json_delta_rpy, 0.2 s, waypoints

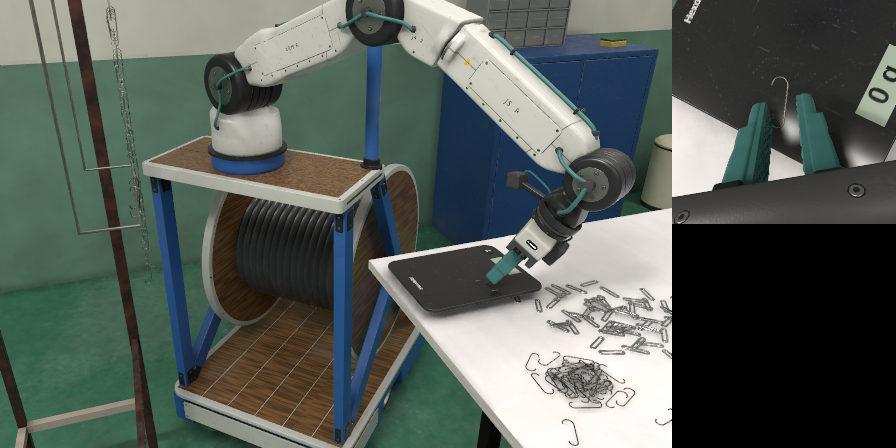R 451 594 50, -7 -54 -84, -99 13 -1, 20. Camera 1320 714 535, -81 -39 -43, -43 90 0

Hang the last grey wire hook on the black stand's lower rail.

{"arm": {"position": {"x": 1.4, "y": -2.3, "z": 0.8}, "rotation": {"roll": 0.4, "pitch": 0.3, "yaw": -6.0}, "grip": 0.15}}
